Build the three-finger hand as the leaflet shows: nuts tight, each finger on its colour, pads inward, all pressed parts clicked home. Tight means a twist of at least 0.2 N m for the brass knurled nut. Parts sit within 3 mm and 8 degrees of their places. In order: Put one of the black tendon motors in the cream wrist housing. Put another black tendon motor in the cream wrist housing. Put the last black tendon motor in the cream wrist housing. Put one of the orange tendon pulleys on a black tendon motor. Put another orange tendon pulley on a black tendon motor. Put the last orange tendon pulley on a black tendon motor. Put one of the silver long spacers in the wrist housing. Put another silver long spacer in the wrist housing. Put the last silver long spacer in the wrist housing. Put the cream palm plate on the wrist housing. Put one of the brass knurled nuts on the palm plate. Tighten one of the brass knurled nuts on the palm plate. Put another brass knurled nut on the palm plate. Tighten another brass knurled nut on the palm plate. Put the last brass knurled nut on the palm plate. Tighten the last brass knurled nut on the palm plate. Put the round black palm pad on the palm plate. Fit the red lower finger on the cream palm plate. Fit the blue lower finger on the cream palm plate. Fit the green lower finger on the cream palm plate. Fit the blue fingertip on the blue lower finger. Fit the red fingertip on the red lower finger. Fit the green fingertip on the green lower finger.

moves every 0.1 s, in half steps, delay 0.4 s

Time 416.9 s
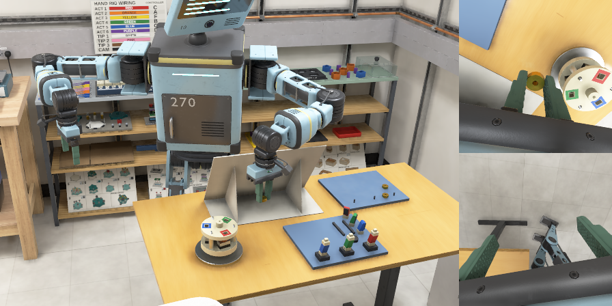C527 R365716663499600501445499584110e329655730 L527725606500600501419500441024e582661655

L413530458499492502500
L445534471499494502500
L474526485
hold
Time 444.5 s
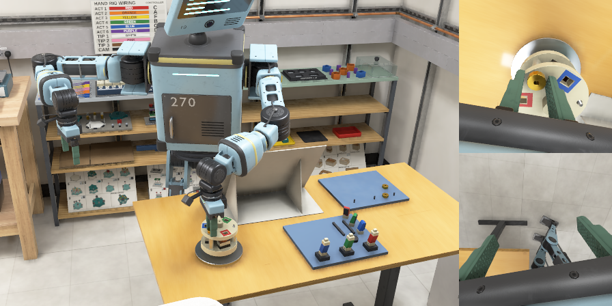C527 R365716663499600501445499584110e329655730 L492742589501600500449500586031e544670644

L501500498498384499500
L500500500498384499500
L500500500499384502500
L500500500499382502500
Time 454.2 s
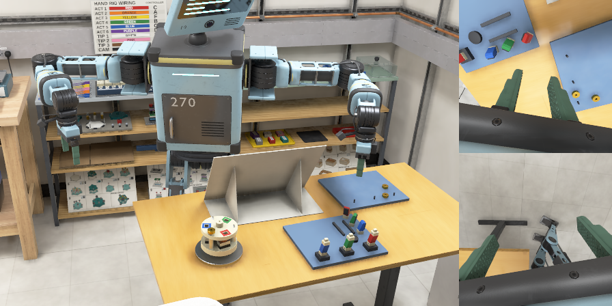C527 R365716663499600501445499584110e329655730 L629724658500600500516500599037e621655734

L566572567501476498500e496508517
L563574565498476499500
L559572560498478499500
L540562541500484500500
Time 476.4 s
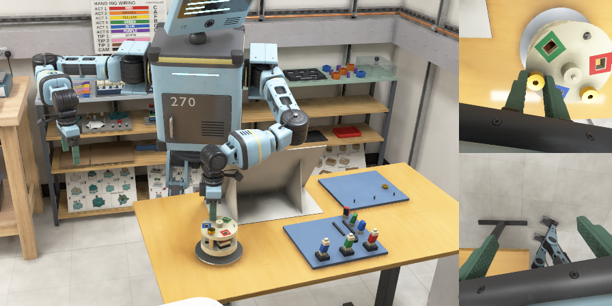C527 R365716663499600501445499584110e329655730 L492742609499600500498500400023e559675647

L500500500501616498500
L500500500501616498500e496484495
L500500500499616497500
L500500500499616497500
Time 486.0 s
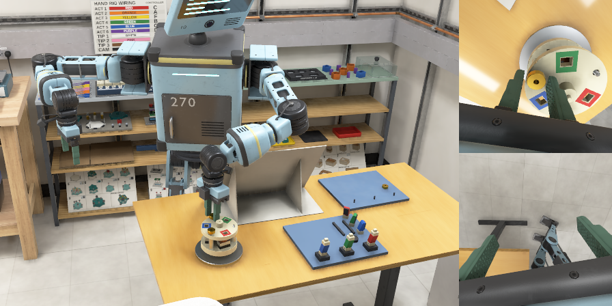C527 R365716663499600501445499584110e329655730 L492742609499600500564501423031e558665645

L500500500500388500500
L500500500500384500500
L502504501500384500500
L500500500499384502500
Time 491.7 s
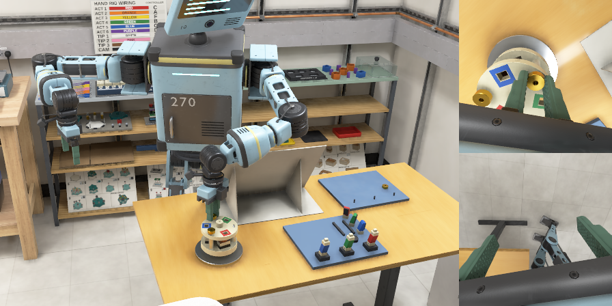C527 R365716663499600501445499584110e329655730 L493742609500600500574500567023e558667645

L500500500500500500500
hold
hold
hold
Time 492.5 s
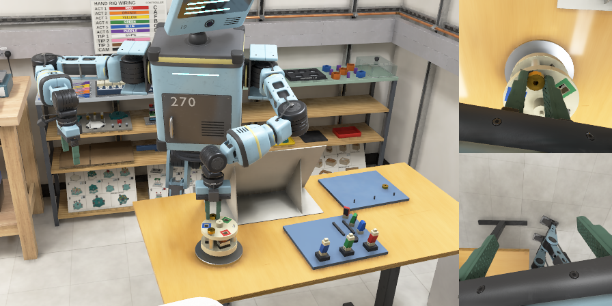C527 R365716663499600501445499584110e329655730 L493743609500600500600500509023e558666645

L500500500500528500500
L500500500500528500500
L500500500500528500500
L500500500500526500500
L500500500500518500500
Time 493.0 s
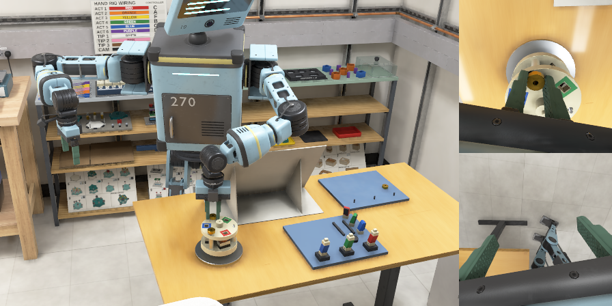C527 R365716663499600501445499584110e329655730 L493743609500600500600500495023e558666645

hold
hold
L500500500500504500515
L500500500500502500510
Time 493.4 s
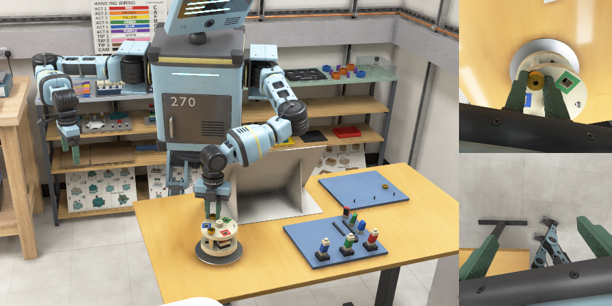C527 R365716663499600501445499584110e329655730 L493743609500600500598500481023e558666645

hold
hold
hold
hold
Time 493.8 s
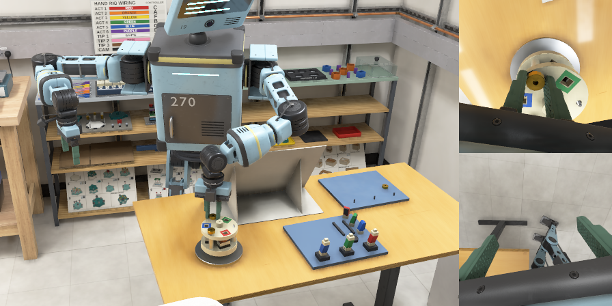C527 R365716663499600501445499584110e329655730 L493743609500600500598500480038e558666645

L500478500
L500452500
L504418501
L509394504500498500500
L521380504500494500500
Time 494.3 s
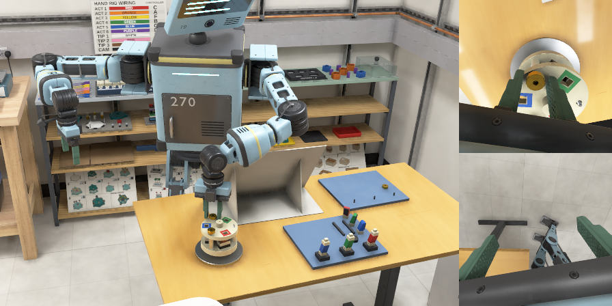C527 R365716663499600501445499584110e329655730 L493739609499600499598500480033e559665645

L535382509503490499500e537434512
L560398510503484499500
L584422514500476500504
L602462519500470500500
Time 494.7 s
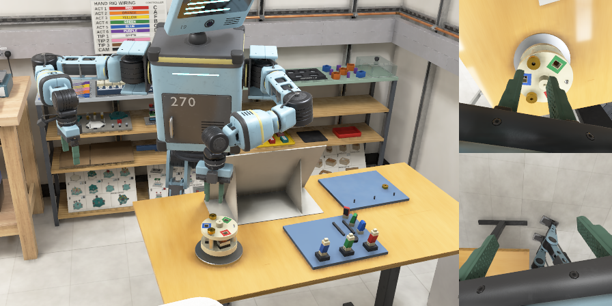C527 R365716663499600501445499584110e329655730 L495720610499600499598500482033e563654646

L614494519500468500500
L616524520503468499500
L613538521503468499500e580514560
L612542523500468500500
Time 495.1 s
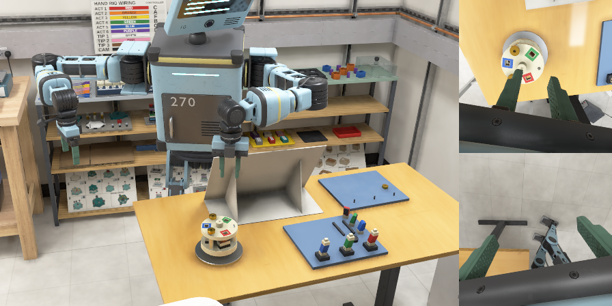C527 R365716663499600501445499584110e329655730 L515703613500600499600500502037e579646653

L611534524500468500500
L612532530501468498500
L612530533500468500500
L613524535500468500500
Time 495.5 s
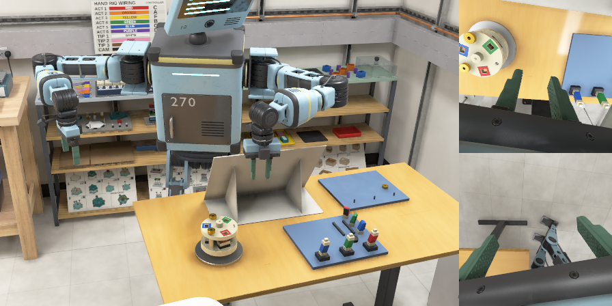C527 R365716663499600501445499584110e329655730 L536709617499600500597501523037e597649666

L612520540500466500500
L611516542501466498500
L610512543501468498500
L610508543500468500500
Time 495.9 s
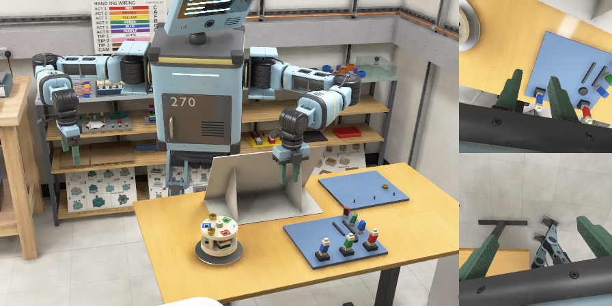C527 R365716663499600501445499584110e329655730 L561716624499600500589501545037e611653683

L611506546500466500500
L609504549500466500500
L606504553500468500500
L607506555501468498500
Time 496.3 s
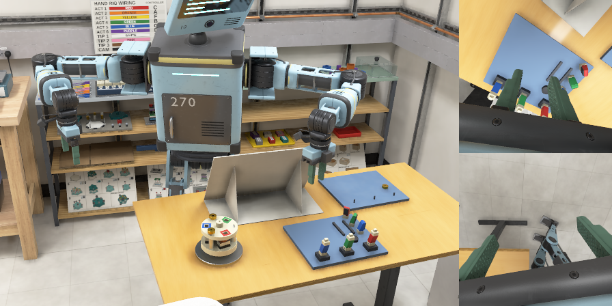C527 R365716663499600501445499584110e329655730 L585718633500600500575501566037e619655703

L603510558503466499500
L601514561502466501500e502508566
L598518566500466500500e498510565
L593524570500466500500e496510562
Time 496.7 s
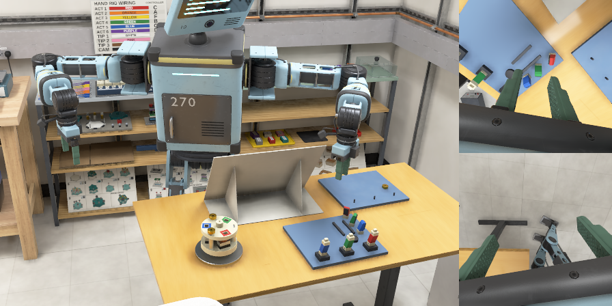C527 R365716663499600501445499584110e329655730 L611720646500600500554500584037e622655720

L590530575501466498500
L582538575501468498500
L576544581500468500500
L569550585500468500500e490506548
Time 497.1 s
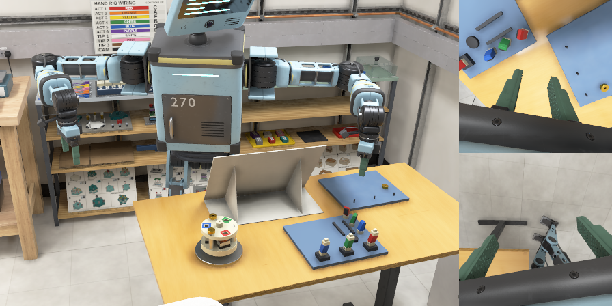C527 R365716663499600501445499584110e329655730 L630723658499600500533500594037e621657734

L564554589500470500500e488510547
L559558589498470499500e490508537
L556560589501470498500e490508529
L552560584501472498500e492514523
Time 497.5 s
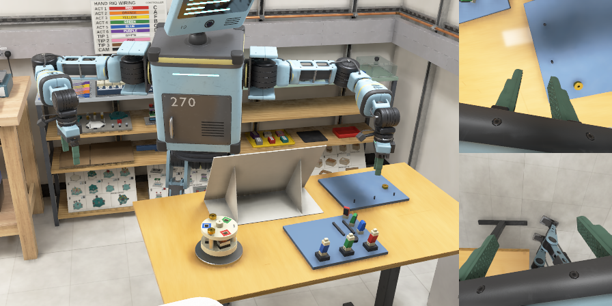C527 R365716663499600501445499584110e329655730 L648734678499600500506500600037e620657745

L548558577498476499500
L535554556500482500500
L521544533500490500500
L508522510500496500500
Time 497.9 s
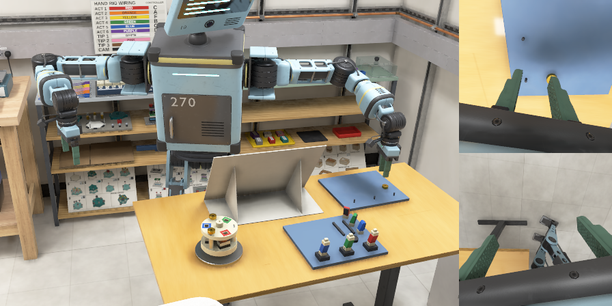C527 R365716663499600501445499584110e329655730 L661747697500600500485500599037e617660752

L502506504
hold
hold
L498504499500488500500
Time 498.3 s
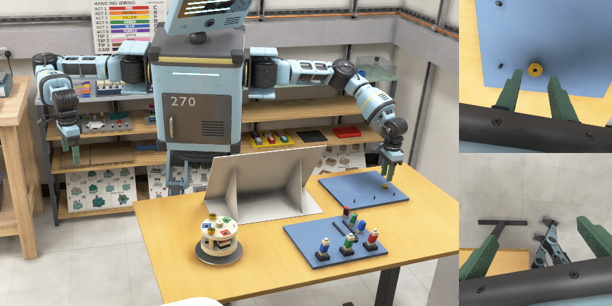C527 R365716663499600501445499584110e329655730 L665754703499600500478500598037e618662751

L498506499500470500500
L500510500501450498500e498502499
L500514500501432498500e501506496
L501516498500422500500e501502491
L502516497498418499500e505504489
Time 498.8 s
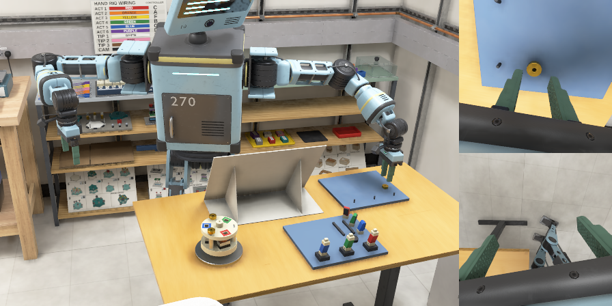C527 R365716663499600501445499584110e329655730 L665755703499600500472500596037e618662751

L500518500500424500500
L501518498500434500500
L502526501500458500500
L500530500500480500500
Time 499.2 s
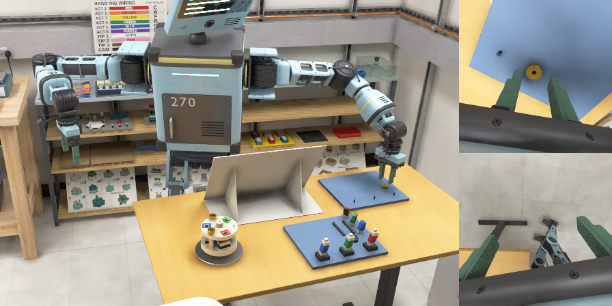C527 R365716663499600501445499584110e329655730 L665758703500600501428500569037e618663749

L500520500
L500508500
hold
hold
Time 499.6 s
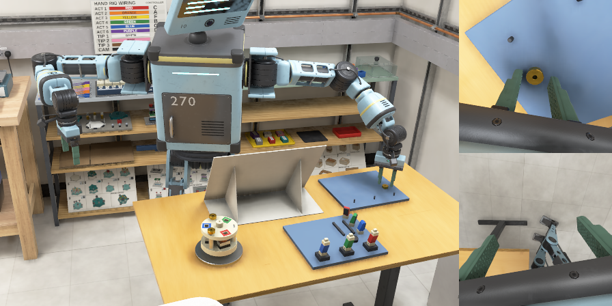C527 R365717663499600501445499584110e329654730 L665763703500600500406500535037e619663745

L500498500500500500478
hold
L500500500
hold
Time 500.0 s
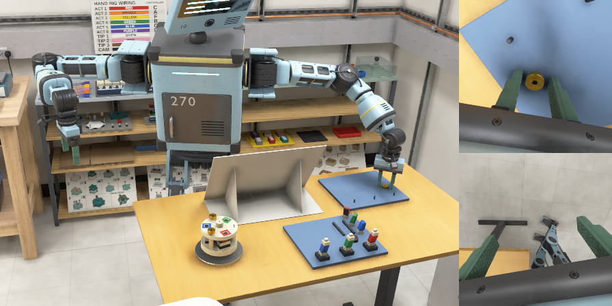C527 R365716663499600501445499584110e329654730 L665765703500600500406500534037e619664745

L500498500
L498480499
L494458494e494486524
L484434473500496500500e494484527
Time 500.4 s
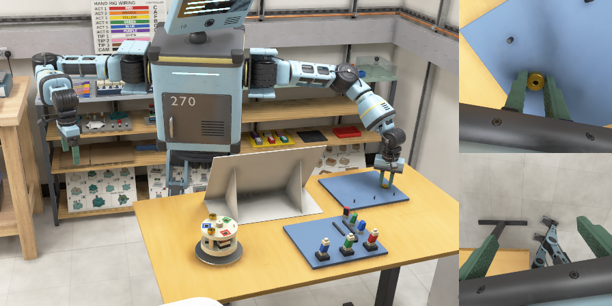C527 R365716663499600501445499584110e329654730 L665765703500600501406500534023e619664745

L471418450500490500500
L456418428500486500500
L446430417503486499500
L443432408500484500500e506492476
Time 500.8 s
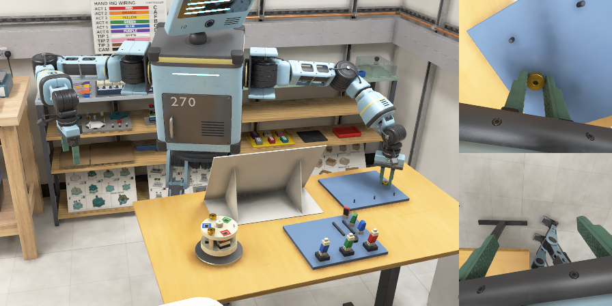C527 R365716663499600501445499584110e329655730 L662754699500600500405500532023e618661749

L442434410500484500500e507498471
L438436412499484502500e509498461
L433440413499484502500e510496456
L423452416502482501500e509500449
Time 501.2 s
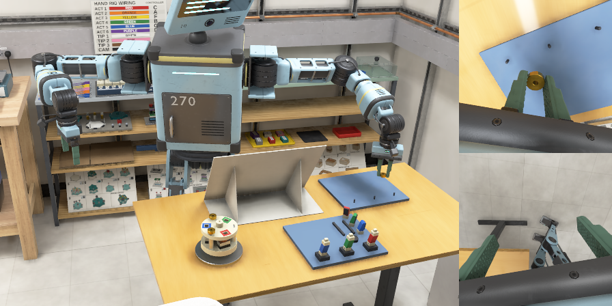C527 R365716663499600501445499584110e329654730 L652740683501600501403501522023e619657747

L417456419500482500500
L409464424500482500500
L404470428500482500500
L399476432500482500500
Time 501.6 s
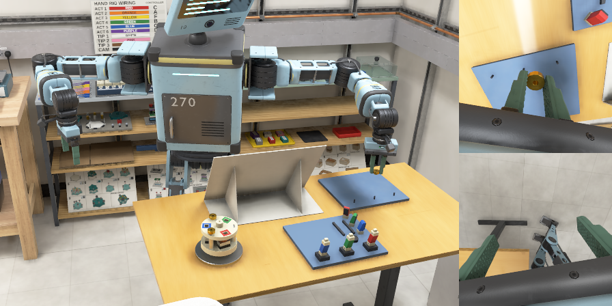C527 R365716663499600501445499584110e329655730 L638727664500600501400500510023e621656738

L394482436499480502500
L392490439499480502500
L390494442500482500500
L387498446500482500500
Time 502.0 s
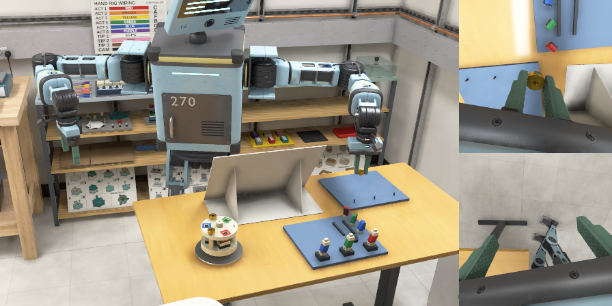C527 R365716663499600501445499584110e329655730 L617720649501600501400501496023e622655725

L389500447499480502500
L386502447499480502500e474494409
L386504447500482500500
L386504447500482500500
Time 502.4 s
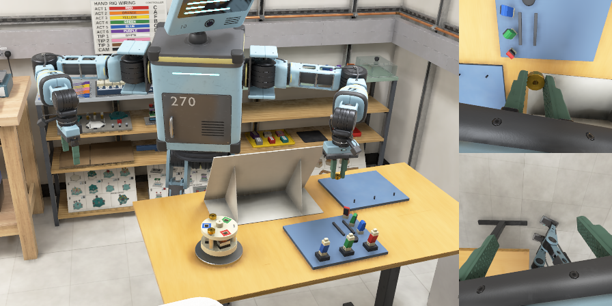C527 R365716663499600501445499584110e329655730 L593719636501600501402501482023e620655708

L388508448499482502500
L388514448499482502500
L388516448500482500500
L388518448500482500500e425504413
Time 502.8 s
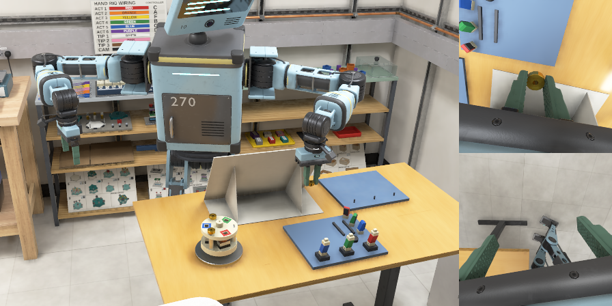C527 R365716663499600501445499584110e329655730 L565720624500600501406501467023e613654687

L388522448499482502500e419504419
L390526450499482502500
L391532451500482500500
L396534451500482500500
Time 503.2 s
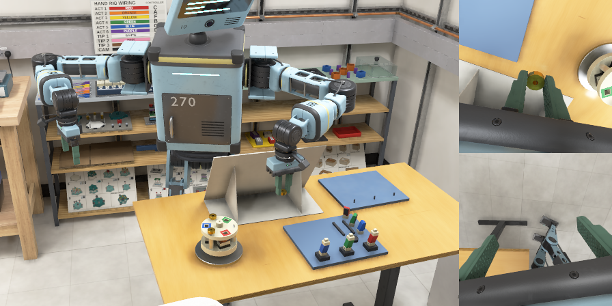C527 R365716663499600501445499584110e329655730 L544723614500600502410501456023e598656667

L404536457499484502500
L430536469497490501500
L462532482498494499500
L487520491
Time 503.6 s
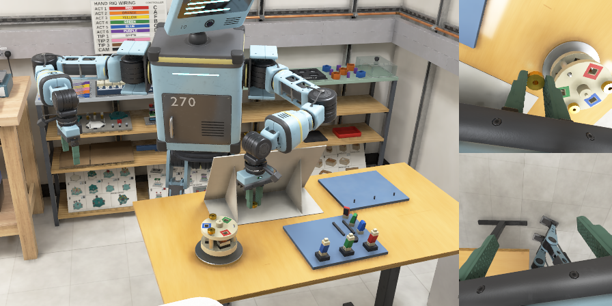C527 R365716663499600501445499584110e329655730 L520730603500600502417501444023e578660652

L498508496
hold
hold
hold
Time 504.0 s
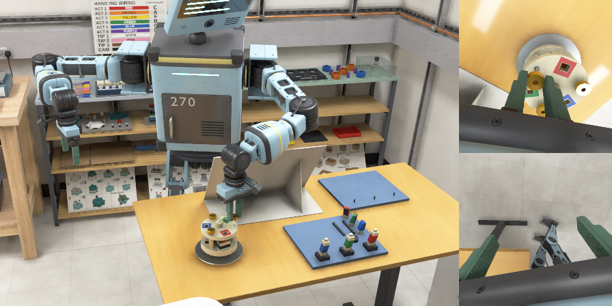C527 R365716663499600501445499584110e329655730 L510736599500600501421501439023e567664648

L500504500
L500508500499500502500
L500510500
L503510499
L500512500
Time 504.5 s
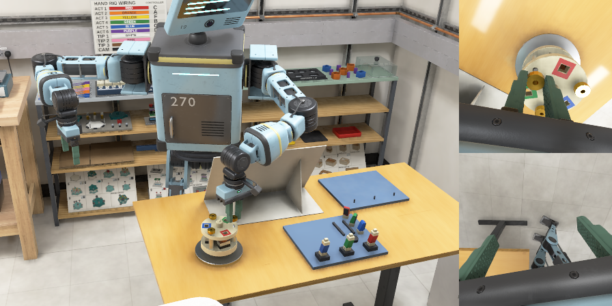C527 R365716663499600501445499584110e329655730 L510737599500600501420501439023e567664648

L500510500
L500508500
L500508500
L500510500
